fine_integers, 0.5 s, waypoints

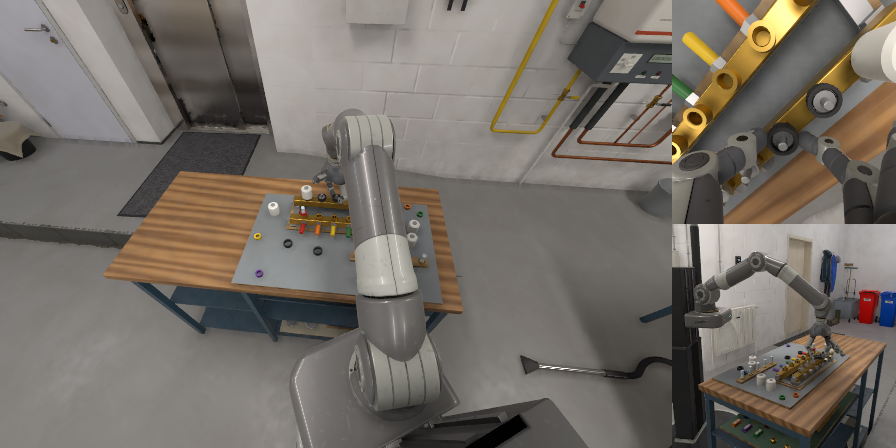R 723 -168 101, 0 0 -100, 98 22 0, 32, tips 0 -30 176, 30 119 162, 0 26 178, -30 124 157. Base. Head -22 51. Camera 11 127 861, 58 -24 -77, -38 -92 0
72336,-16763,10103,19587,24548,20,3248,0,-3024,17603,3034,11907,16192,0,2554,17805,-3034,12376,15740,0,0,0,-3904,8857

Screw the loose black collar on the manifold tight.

72262,-16784,10114,29548,10692,108,1548,0,-1930,17346,3034,10883,16960,0,1181,17337,-3034,10868,16855,19,0,0,-3897,8857
